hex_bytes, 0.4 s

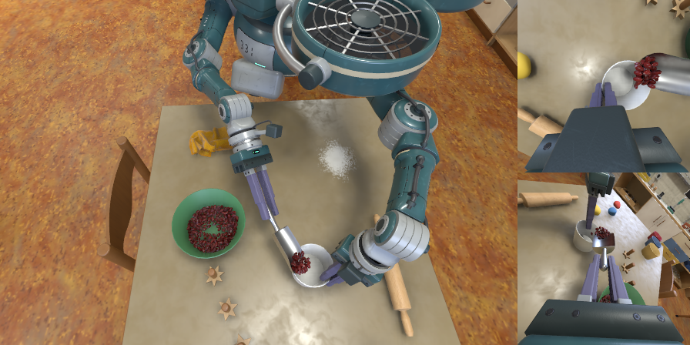R 20 542 220, 31 47 -82, -71 -46 -53, 14. L 143 611 99, -27 96 -10, -74 -13 66, 4. Camera 1249, 0 86 50, 100 0 0

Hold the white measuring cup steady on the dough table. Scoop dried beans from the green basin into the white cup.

84E8438117E17C5456FFF800800800800800800FFF
